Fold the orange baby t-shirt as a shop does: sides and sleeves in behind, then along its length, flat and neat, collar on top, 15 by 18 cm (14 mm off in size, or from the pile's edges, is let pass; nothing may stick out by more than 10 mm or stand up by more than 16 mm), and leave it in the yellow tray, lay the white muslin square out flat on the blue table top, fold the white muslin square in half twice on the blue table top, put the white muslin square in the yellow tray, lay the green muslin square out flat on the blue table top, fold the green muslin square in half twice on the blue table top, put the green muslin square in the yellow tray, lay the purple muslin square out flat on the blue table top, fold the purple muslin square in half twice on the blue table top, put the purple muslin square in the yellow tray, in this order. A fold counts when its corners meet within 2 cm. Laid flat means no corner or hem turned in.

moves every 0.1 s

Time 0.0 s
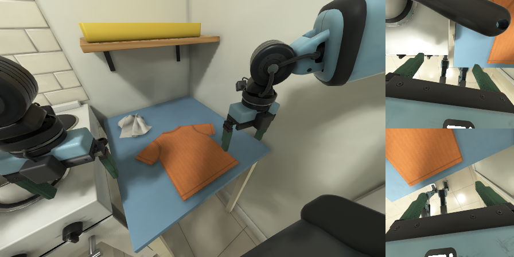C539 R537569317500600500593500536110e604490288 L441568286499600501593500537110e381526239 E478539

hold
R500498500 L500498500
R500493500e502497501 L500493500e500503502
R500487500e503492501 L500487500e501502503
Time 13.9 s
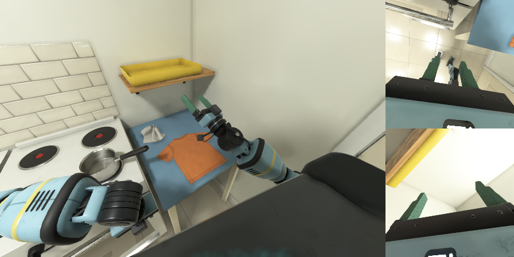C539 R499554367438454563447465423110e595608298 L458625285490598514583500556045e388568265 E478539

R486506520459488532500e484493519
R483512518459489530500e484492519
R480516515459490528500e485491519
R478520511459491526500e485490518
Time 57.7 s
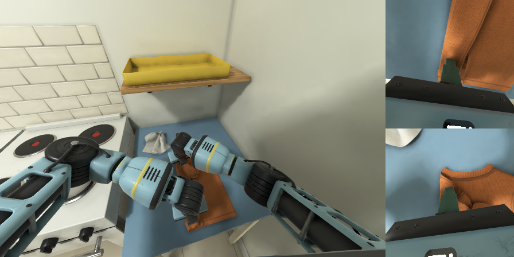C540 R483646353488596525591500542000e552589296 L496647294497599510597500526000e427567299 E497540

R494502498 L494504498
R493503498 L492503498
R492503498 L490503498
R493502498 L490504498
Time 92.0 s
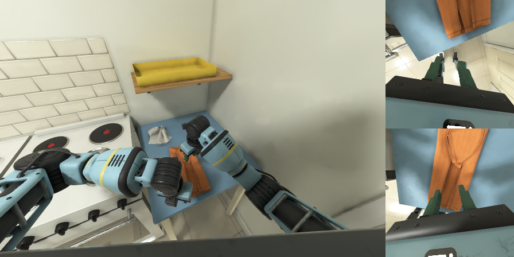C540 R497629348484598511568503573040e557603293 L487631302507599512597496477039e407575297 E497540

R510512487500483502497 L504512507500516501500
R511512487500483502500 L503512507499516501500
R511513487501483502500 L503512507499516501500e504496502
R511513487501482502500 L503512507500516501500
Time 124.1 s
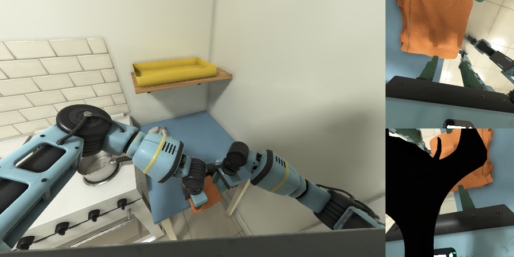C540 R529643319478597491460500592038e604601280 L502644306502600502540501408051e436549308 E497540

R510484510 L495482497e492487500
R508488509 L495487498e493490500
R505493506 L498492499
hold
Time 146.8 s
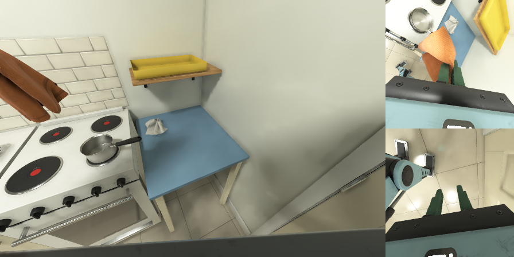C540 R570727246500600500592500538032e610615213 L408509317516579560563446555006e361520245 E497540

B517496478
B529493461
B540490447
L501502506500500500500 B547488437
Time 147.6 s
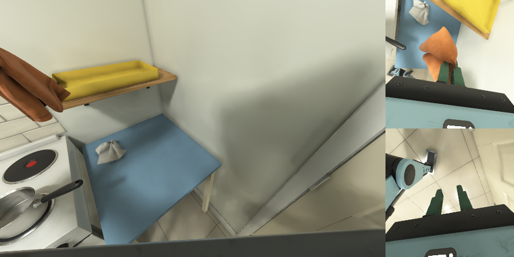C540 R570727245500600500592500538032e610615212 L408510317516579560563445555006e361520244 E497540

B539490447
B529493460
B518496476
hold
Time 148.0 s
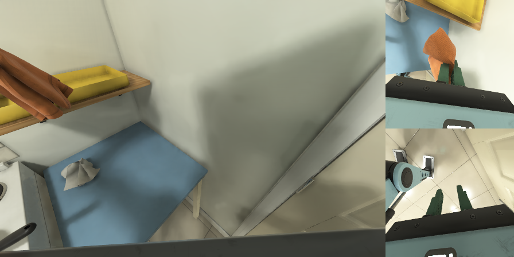C540 R570727245500600500592500538032e610615211 L408510317515579560563446556006e361520243 E497540

B501500499
B501502500
B504503498
B507503497
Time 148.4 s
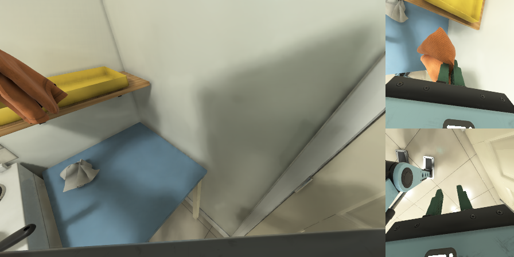C540 R570727246500600500592500538032e609615213 L408509317516578560563445555006e361520245 E497540

B508503496
L500500500 B509504495
B509504495
B509504495
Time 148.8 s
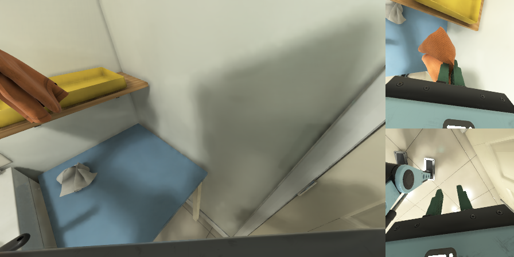C540 R570727246500600500592500538032e610615213 L408509317516578560563445555006e361521245 E497540

B509504495
B509504496
B508504496
B506503497
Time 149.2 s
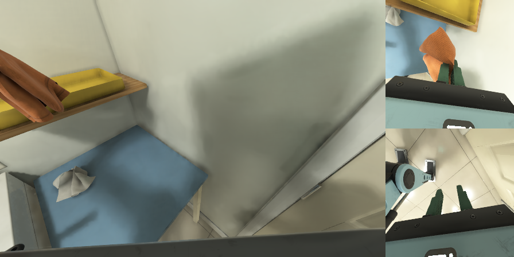C540 R570727246500600500592500538032e610615212 L408510317516578560563445555006e361520244 E497540

B504503497
B503502498
hold
hold
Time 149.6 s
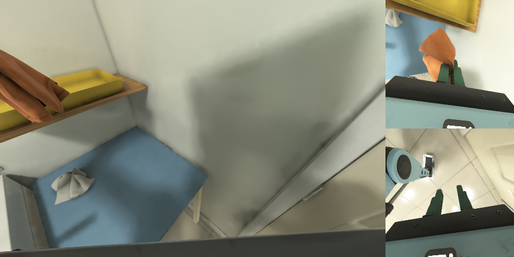C540 R570727246500600500592500538032e610615212 L408510317516578560563445555006e361520244 E497540

hold
hold
hold
hold
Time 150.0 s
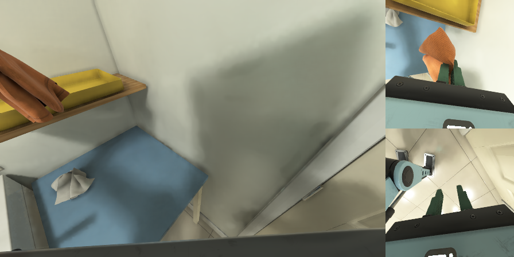C540 R570727246500600500592500538032e610615212 L408509317516578560563445555006e361520245 E497540

hold
hold
hold
hold
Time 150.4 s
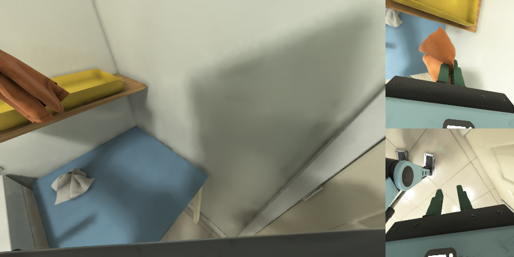C540 R570727246500600500592500538032e610615212 L408510317516578560563445555006e361521245 E497540

hold
hold
hold
hold
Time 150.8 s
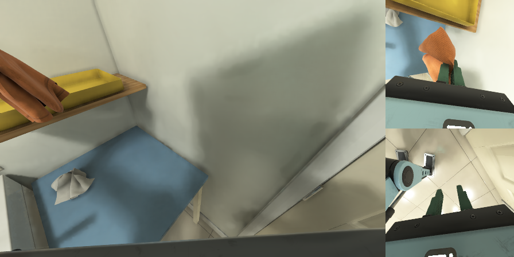C540 R570727246500600500592500538032e610615212 L408510317516578560563445555006e361521245 E497540

hold
hold
hold
hold
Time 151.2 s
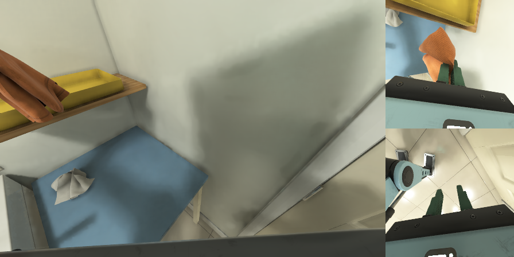C540 R570727246500600500592500538032e610615212 L408510317516578560563445555006e361521245 E497540

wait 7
E505498
E526490
E558478
E590466
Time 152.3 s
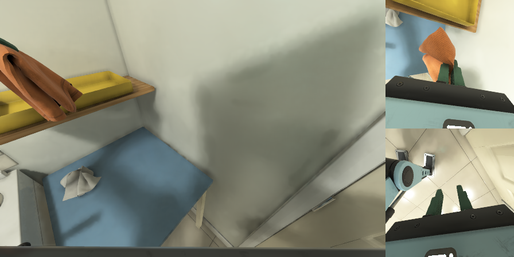C539 R571727242500600500594500533032e609615206 L412510322519578559566445552006e362521252 E500539

E611458
E614458
E597464
E565476
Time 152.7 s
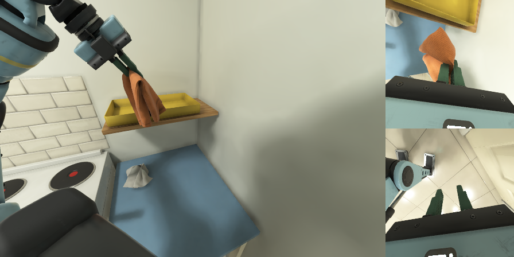C528 R568731205500600500599500484032e584619156 L468514351545578543583445514006e390525314 E529528

hold
hold
hold
hold
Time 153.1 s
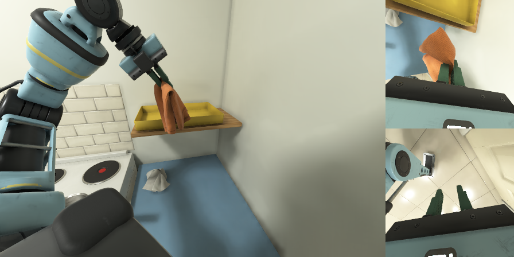C526 R565732197500600500596500472032e575620146 L482515354550578537584445504006e401526326 E536526

hold
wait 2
B505496500
B515490500
B523484500
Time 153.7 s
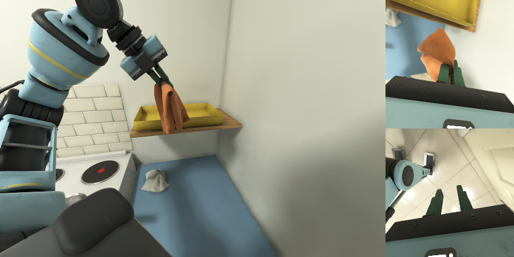C526 R566732197500600500596500472032e575620146 L482515354550578537583445504006e401526326 E536526

B522484500
B513491500
B510499500
B516505500
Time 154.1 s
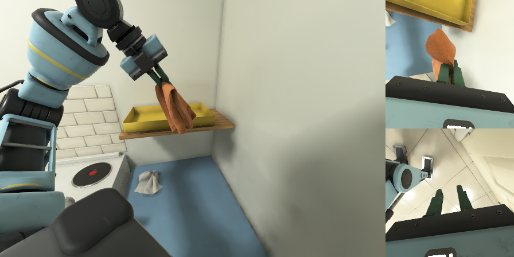C525 R565733197500600500596500472032e575620146 L482515354550578538584445504006e401526326 E536526

B524508500
B523507501
B513503500
hold
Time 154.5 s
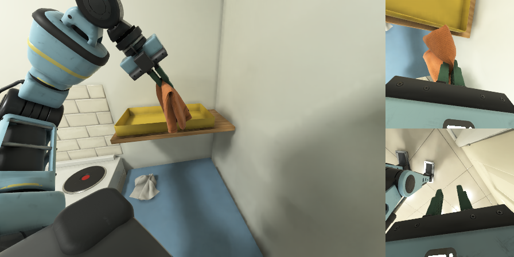C526 R564732195500600499596500472032e574620143 L482516354549579537584446505006e399526323 E536526

hold
hold
hold
hold
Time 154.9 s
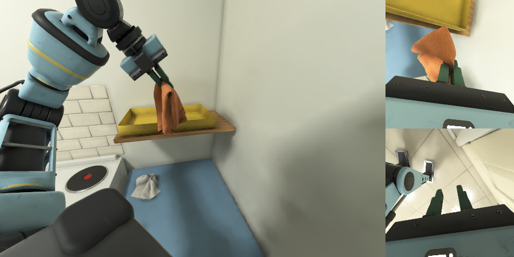C526 R565732196500600500596500472032e575620145 L482515354550579537584445504006e400526326 E536526

hold
hold
hold
hold
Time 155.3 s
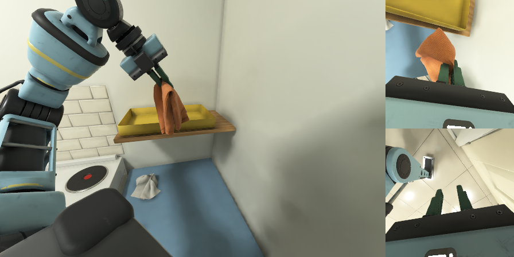C526 R565732197500600500596500472032e575620146 L482515354550578537584445504006e401526326 E536526

hold
hold
hold
hold
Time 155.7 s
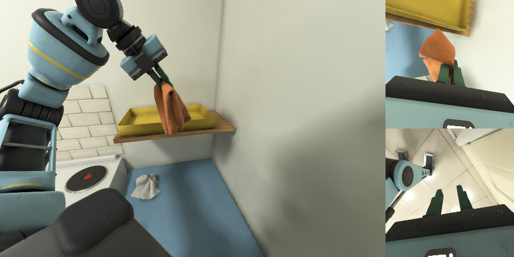C526 R565732197500600500596500472032e575620146 L482515354550578537584445504006e401526326 E536526

hold
hold
L498499504499500501500
L496497508498500502500
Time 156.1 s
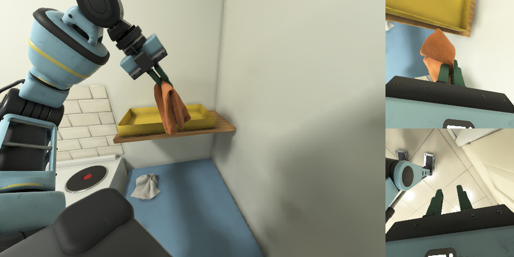C526 R565732197500600500596500472032e575620146 L482515354549579537584446504006e401526326 E536526

L494496513497500503500
L494496515497500504500
L493496517497500504500
L493496519497499505500
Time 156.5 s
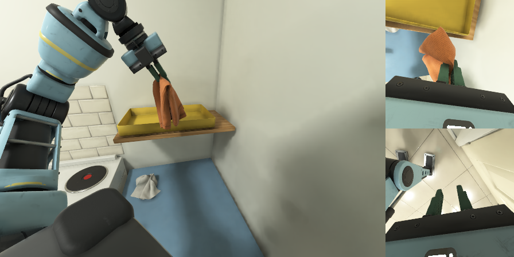C526 R565732197500600500596500472032e575620146 L479513361544584533587451507006e404524327 E536526

L493497521497499505500
L493497523496499505500
L493497524496499505500
L493498525497499505500
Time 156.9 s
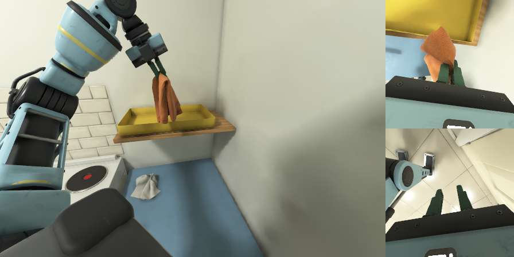C526 R565732197500600500596500472032e575620146 L476511371537588528590458511006e410520329 E536526

L493500526498500505500
L494501527498500504500
L496502527498499504500
L498502527498499504500
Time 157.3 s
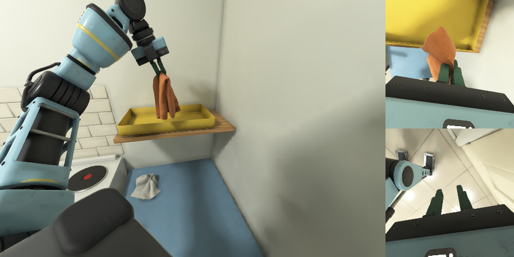C526 R565732197500600500596500472032e575620146 L474512383532592525592464513006e417517331 E536526

L499502526499499504500e520489503
L500503525499499503500e520491503
L501503523499499503500e521491502
L502504522
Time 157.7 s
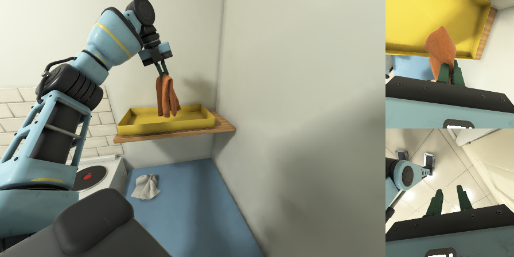C526 R565732196500600500596500472032e575620146 L474513392528593522594469515006e426513333 E536526

L503502519500500502500
L503503517500499502500
L503503515
R500500500 L502503512
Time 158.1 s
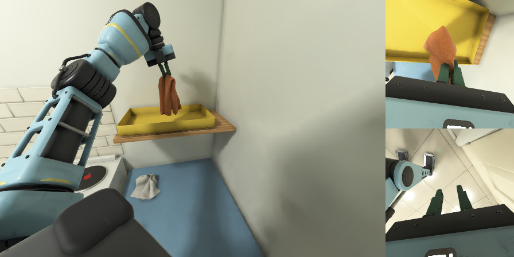C526 R565732196500600500596500472032e575620146 L475514400526594522594470516006e435511333 E536526

L501502507500500501500
hold
hold
hold
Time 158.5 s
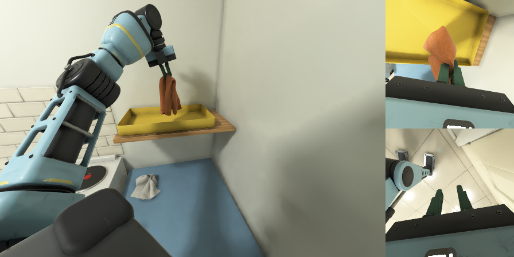C526 R565732197500600500596500472032e575620146 L475514401525594522594471516006e438510334 E536526

hold
hold
hold
hold
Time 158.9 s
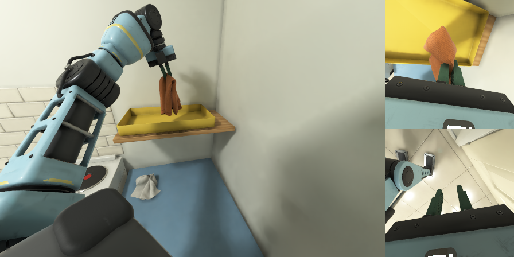C526 R565732196500600500596500472032e575620146 L475514401525594522594471516006e438510334 E536526

hold
hold
hold
hold
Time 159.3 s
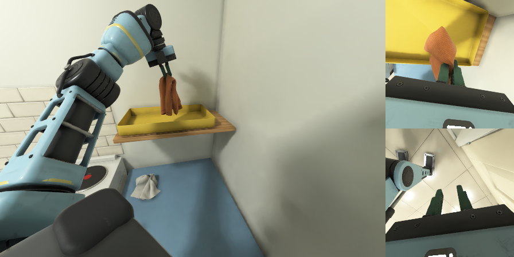C526 R565732196500600500596500472032e575620146 L475514401525594522594471516006e438510334 E536526

hold
hold
hold
hold
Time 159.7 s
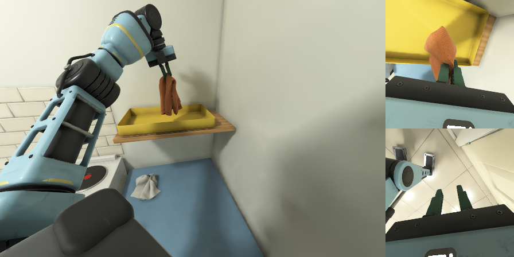C526 R565732196500600500596500472032e575620146 L475514401525594522594471516006e438510334 E536526

hold
hold
B505501493
B517503477
B529505460
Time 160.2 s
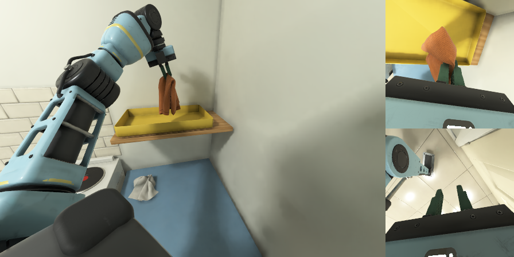C525 R566732198500600500596500472032e576620148 L475514402526594523594471516006e439511335 E536526

B535505453
L503503506 B531505458
B519503474
hold
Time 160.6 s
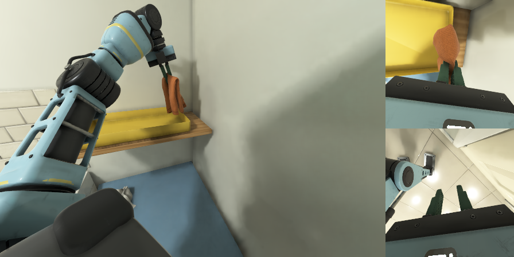C526 R564732195500600499596500472032e574620144 L475515401525595521595472516006e437510331 E536526

hold
hold
hold
hold
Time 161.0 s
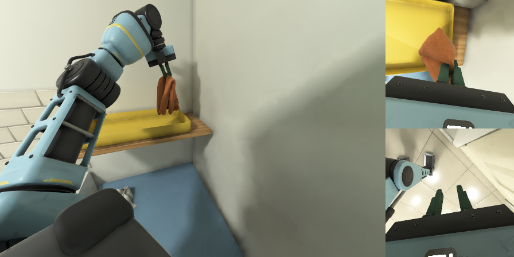C526 R565732197500600500596500472032e575620146 L475514402525594522594471516006e438510334 E536526

hold
hold
hold
hold
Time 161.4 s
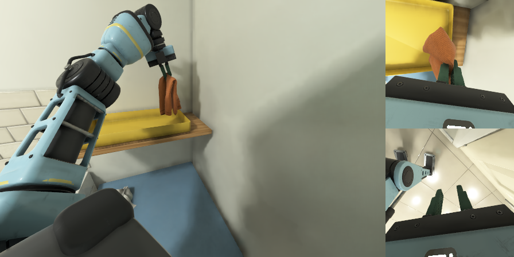C526 R565732197500600500596500472032e575620146 L475514402525594522594471516006e438510334 E536526

hold
hold
hold
hold
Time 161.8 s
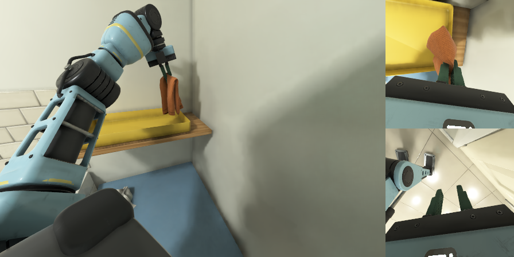C526 R565732196500600500596500472032e575620146 L475514402525594522594471516006e438510334 E536526

hold
hold
hold
hold
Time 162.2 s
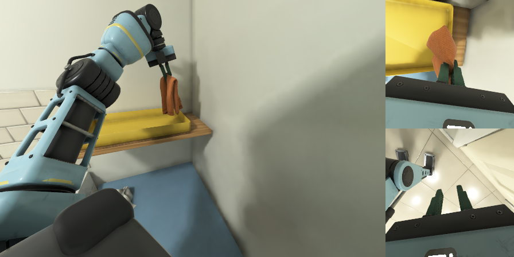C526 R565732196500600500596500472032e575620146 L475514402525594522594471516006e438510334 E536526

hold
hold
hold
hold
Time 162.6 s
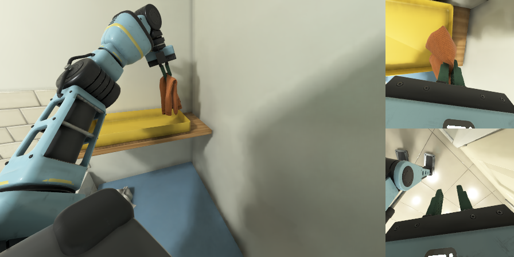C526 R565732196500600500596500472032e575620146 L475514402525594522594471516006e438510334 E536526

hold
Le499497498
Le498494496
Le498492495
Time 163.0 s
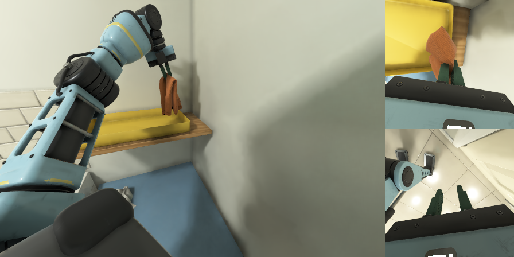C526 R565732197500600500596500472032e575620146 L475515402525594522594471516006e437509333 E536526

hold
Le499491494
L500498500
Le499491494
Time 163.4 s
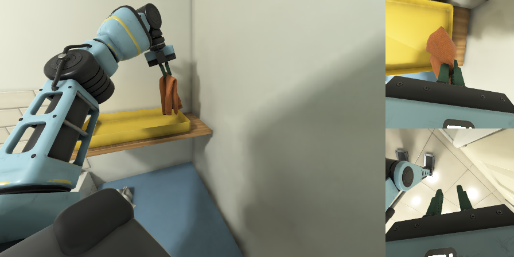C526 R565732196500600500596500472032e575620146 L475514401525594522594471516006e437506330 E536526

Le501493495
Le499490492
Le500491493
Le501491493
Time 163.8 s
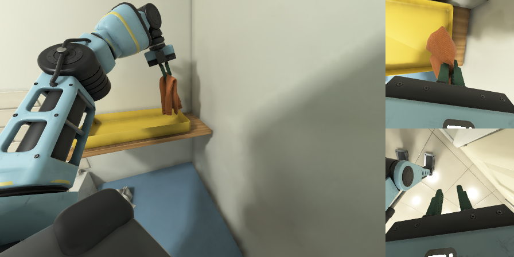C526 R565732196500600500596500472032e575620145 L475514401525594522594471516006e437503329 E536526

Le502490492
Le502490492
L499500500e502490492
hold
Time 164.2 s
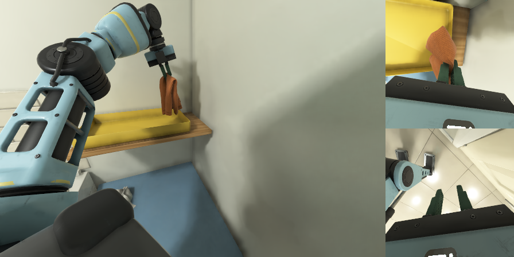C526 R565732196500600500596500472032e575620146 L475515401525594522594471516006e438502328 E536526

hold
hold
hold
hold
